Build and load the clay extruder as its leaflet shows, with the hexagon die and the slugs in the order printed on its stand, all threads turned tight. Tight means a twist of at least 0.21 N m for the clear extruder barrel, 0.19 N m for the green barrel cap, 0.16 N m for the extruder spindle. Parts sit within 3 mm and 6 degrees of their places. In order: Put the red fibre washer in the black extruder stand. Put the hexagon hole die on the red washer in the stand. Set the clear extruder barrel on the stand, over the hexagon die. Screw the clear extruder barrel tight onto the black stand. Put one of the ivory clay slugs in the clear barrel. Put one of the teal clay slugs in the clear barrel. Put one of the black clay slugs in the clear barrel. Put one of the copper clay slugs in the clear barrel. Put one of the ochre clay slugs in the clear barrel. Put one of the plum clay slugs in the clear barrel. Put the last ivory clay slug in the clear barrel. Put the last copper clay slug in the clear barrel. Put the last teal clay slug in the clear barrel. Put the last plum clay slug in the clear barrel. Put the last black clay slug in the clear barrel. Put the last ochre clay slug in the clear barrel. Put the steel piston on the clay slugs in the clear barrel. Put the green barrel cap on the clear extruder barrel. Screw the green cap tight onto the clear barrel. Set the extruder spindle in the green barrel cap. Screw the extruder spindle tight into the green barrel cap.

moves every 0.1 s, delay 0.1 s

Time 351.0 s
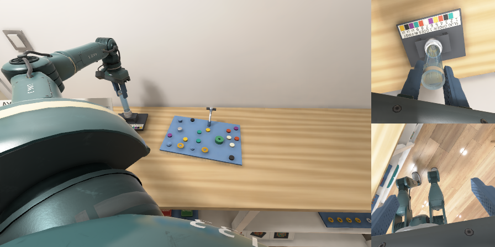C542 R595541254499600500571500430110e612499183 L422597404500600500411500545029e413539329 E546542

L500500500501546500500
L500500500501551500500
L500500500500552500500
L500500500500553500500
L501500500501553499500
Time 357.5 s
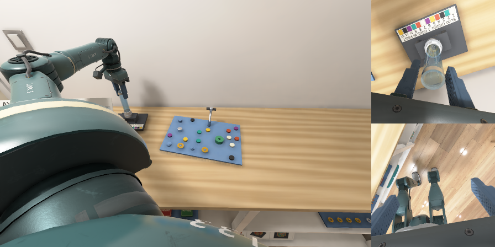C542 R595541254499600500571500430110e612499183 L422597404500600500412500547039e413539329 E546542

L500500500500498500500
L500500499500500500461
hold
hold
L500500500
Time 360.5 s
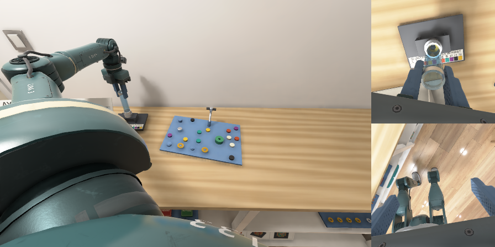C542 R595541254499600500571500430110e612499183 L422597404499600500589501455029e413539329 E546542

L501500499500529499500
L500500499500544499500
L500500499500551499500
L500500499500552499500
L500500499500552499500
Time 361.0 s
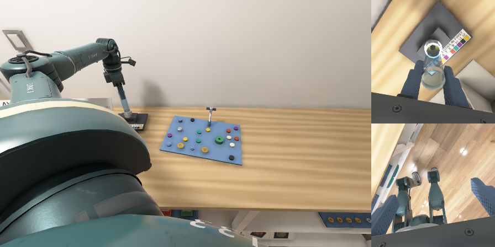C542 R595541254499600500571500430110e612499183 L422597404499600500530501405029e413538329 E546542

L500500499500553499500
L500500500500553500500
L500500500500551500500
L500500500500540500500
L500500500500526500500
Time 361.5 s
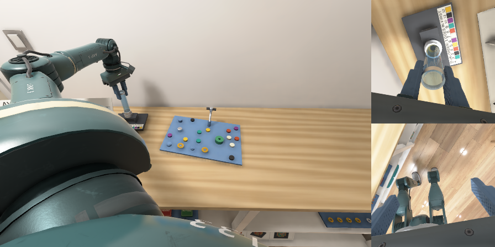C542 R595541254499600500571500430110e612499183 L422597404499600500441500419029e413538329 E546542

L500500500500519500500
L500500500500518500500
L500500500500517500500
L500500500500518500500
L500500500500530500500
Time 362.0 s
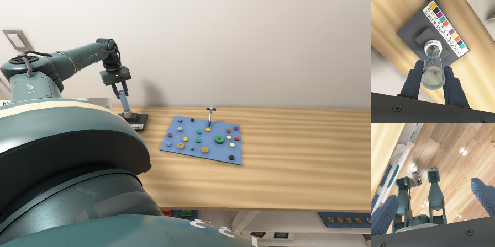C542 R595541254499600500571500430110e612499183 L422597404499600500417500445029e413539329 E546542

L500500500500542500500
L500500500500532500500
L500500500500513500500
hold
hold
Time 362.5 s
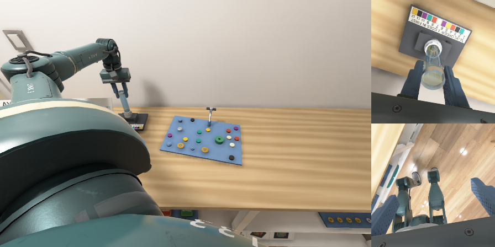C542 R595541254499600500571500430110e612499183 L422597404499600500401499485029e413539329 E546542

L500500500500500500510
hold
hold
hold
L500500500500491500500
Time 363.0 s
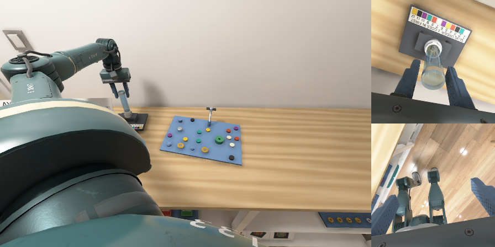C542 R595541254499600500571500430110e612499183 L422597404499600500401499485039e413539329 E546542

L500500500500471500500
L500500500500454500500
L500500500500448500500
L500500500500448500500
L500500500500448500500
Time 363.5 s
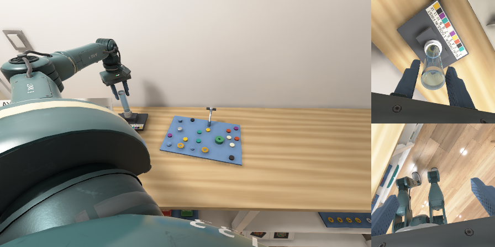C542 R595541254499600500571500430110e612499183 L422597404499600500434500425039e413539329 E546542

L500500500500447500500
L500500500500447500500
L500500500500448500500
L500500500500448500500
L500500500500448500500
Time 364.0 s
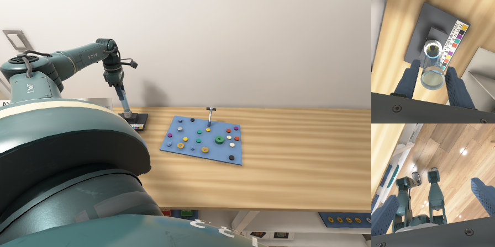C542 R595541254499600500571500430110e612499183 L422597404500600500529500404039e413538329 E546542

L500500499500448500500
L500500499500447500500
L500500500500447500500
L500499501500448500500
L500500500499448500500
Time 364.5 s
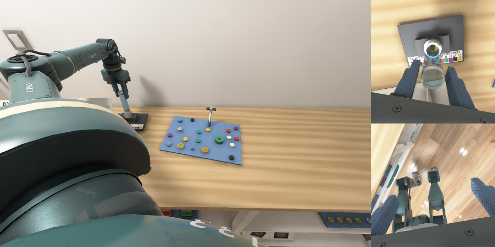C542 R595541254499600500571500430110e612499183 L423597403500600500596501473039e413538329 E546542

L500500500500447500500
L500500500500447500500
L500500500500448500500
L500500500500448500500
L500500500499448500500
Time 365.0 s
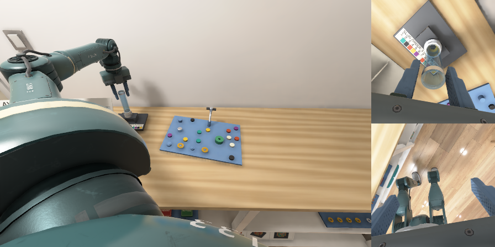C542 R595541254499600500571500430110e612499183 L423597404500600501567500574039e413538329 E546542

L500500500499447500500
L500500500500447500500
L500500500500448500500
L500500500500448500500
L500500500500448500500
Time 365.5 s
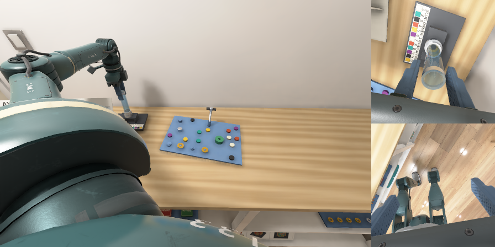C542 R595541254499600500571500430110e612499183 L423597404500600501472499596039e413538329 E546542

L500500500499456500500
L500500500499476500500
L500500500500493500500
hold
L500500500500501500461
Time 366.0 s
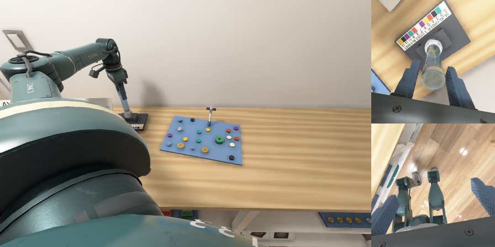C542 R595541254499600500571500430110e612499183 L423597404500600500436500577039e413538329 E546542

hold
hold
hold
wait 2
L500500500500520500500
L501500500500540500500
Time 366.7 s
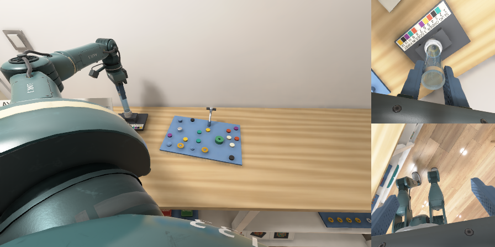C542 R595541254499600500571500430110e612499183 L422597404500600500440500580029e413538329 E546542

L501500500500546500500
L501500500500547500500
L501500500500547500500
L501500500500547500500
L501500500500547500500
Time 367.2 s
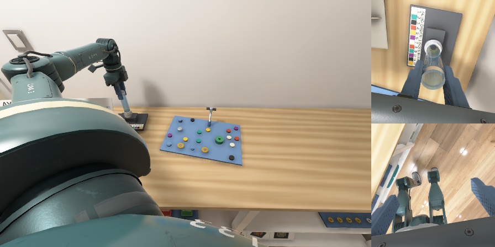C542 R595541254499600500571500430110e612499183 L423597404499600500515500599029e413539329 E546542

L501500500501547499500
L501500500500547499500
L501500500500547499500
L501500499500547499500
L501500499501547499500
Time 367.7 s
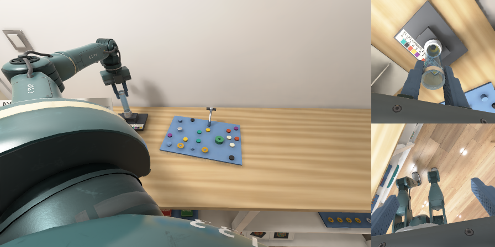C542 R595541254499600500571500430110e612499183 L423597404499600500587501549029e414539329 E546542

L501500499500547499500
L501500499500547500500
L501500499500547500500
L501500499500545499500
L501500499500534499500
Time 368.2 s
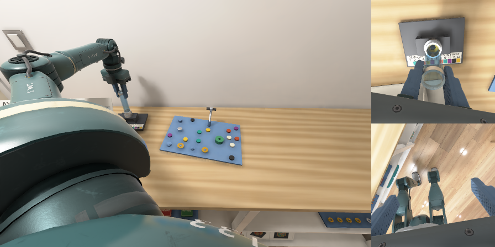C542 R595541254499600500571500430110e612499183 L423597404499600500589501454029e413538329 E546542

L501500499500523499500
L501500499500518500500
L501500499500517500500
L501500499500517500500
L501500499500517500500
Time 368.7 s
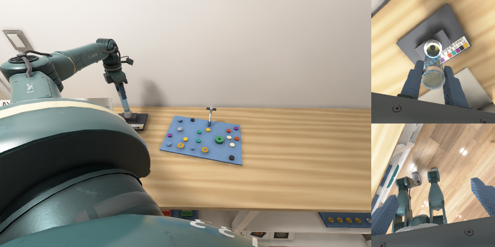C542 R595541254499600500571500430110e612499183 L423597404499600500564501423029e413538329 E546542

L501500499500516500500
L501500499500516500500
L501500499500517500500
L501500499500517499500
L501500499500517499500
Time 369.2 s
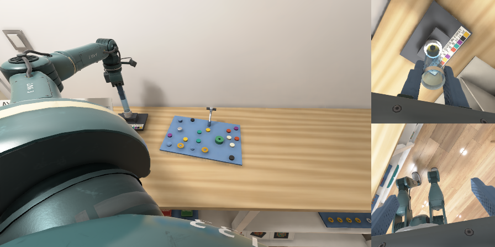C542 R595541254499600500571500430110e612499183 L423597404499600500533500406029e413538329 E546542

L501500499500517500500
L501500499500517500500
L500500500500498500500
hold
hold
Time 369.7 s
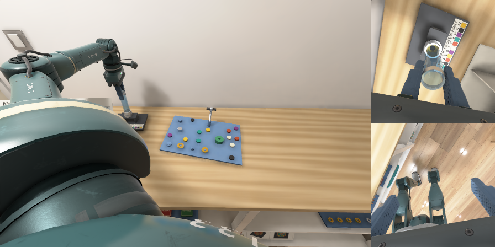C542 R595541254499600500571500430110e612499183 L423597404500600500518500402029e413538329 E546542

hold
hold
L500500500500503500500
L500500499500508500500
L500500499500511500500
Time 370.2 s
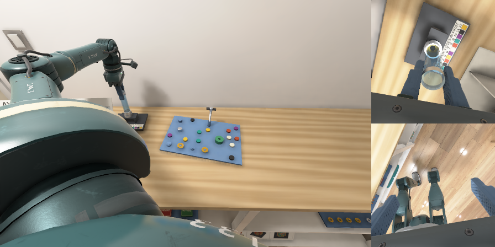C542 R595541254499600500571500430110e612499183 L423597404500600500516500401029e413538329 E546542

L500500499500510500500
L500500500500507500500
hold
hold
L500500499500501500510
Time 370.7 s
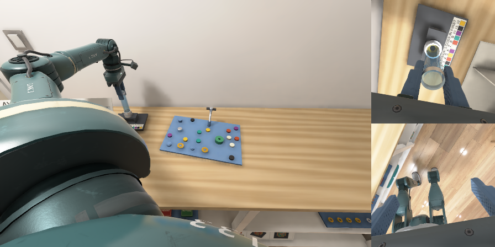C542 R595541254499600500571500430110e612499183 L423597404500600500505500400029e413538329 E546542

hold
hold
L500499500500501500500
L500497501
L500486501
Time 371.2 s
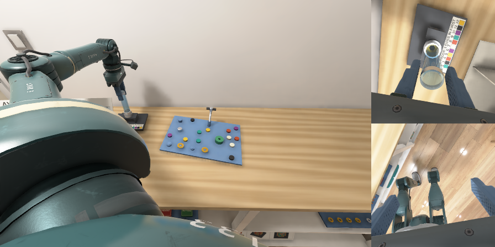C542 R595541254499600500571500430110e612499183 L423597403499600500504500400039e413538329 E546542

L503475499500500500497
L521476494500499498500
L541485490500497496500
L553500488500497494500
L558512486500497493500
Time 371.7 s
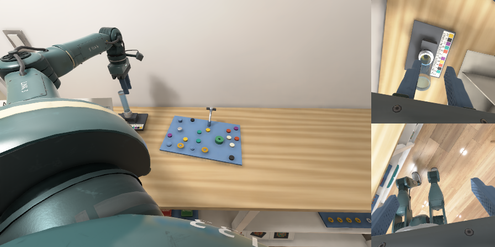C542 R595541254499600500571500430110e612499183 L435588401504600501507501400036e413536329 E546542

L559518485500496493500
L559519486500496493500
L559518486500497493500
L559517486501497493500
L559517486501497493500
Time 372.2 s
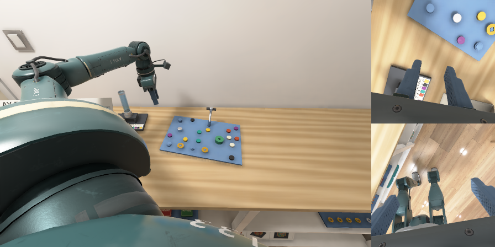C542 R595541254499600500571500430110e612499183 L468597394516599502513500401036e415542331 E546542

L559517486501497493500
L559518486501496493500
L558518487501496493500
L558517487501497494500
L558517486501497494500
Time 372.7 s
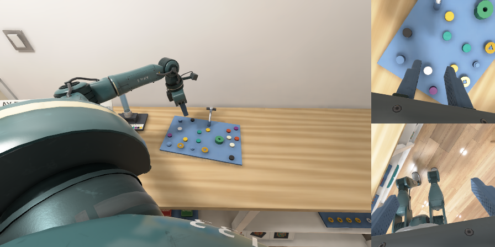C542 R595541254500600500571500430110e612499183 L501607387528596506520500402036e426557336 E546542

L558517486501496493500
L558517486501496493500
L558517487502497493500
L558517487502497494500
L555517487502497494500
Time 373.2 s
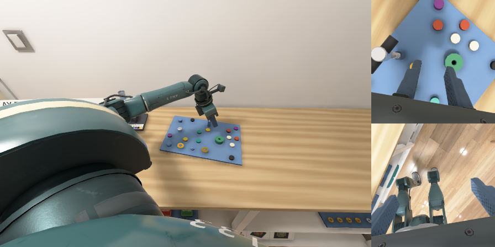C542 R595541254500600500571500430110e612499183 L537618379540591511527500404036e449574338 E546542

L549518489502497494500
L531521493501498496500
L513520497
L502513499
hold
